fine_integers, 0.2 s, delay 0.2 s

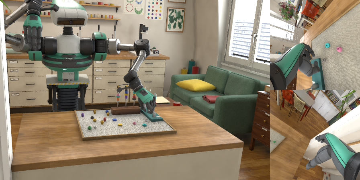R 575 -176 423, 0 0 -100, 100 0 0, 96, tips 15 -12 123, 21 106 124, 4 106 125, -13 107 122, -28 104 102. L 566 387 63, -13 32 -94, -93 -37 1, 10, tips 17 -29 106, 18 -64 107, 6 -43 73, -10 -40 65, -21 -39 59. Base. Camera 1923 -144 563, -92 30 -25, 30 95 5
57497,-17569,42338,22230,22185,-49,9600,1494,-1204,12306,2112,10565,12424,395,10633,12532,-1255,10669,12162,-2815,10436,10223,56558,38650,6310,-24155,16391,4309,961,1723,-2910,10630,1769,-6401,10700,642,-4340,7323,-979,-4015,6547,-2129,-3905,5888,0,0,0

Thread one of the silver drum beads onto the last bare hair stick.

57492,-17596,42412,22240,22204,-57,9600,1492,-1200,12307,2112,10562,12425,393,10631,12533,-1256,10666,12164,-2816,10434,10224,56545,38683,4363,-24180,16395,4182,1101,1726,-2808,10646,1763,-6490,10839,641,-4338,7469,-979,-4011,6669,-2121,-3886,6014,0,2,-1
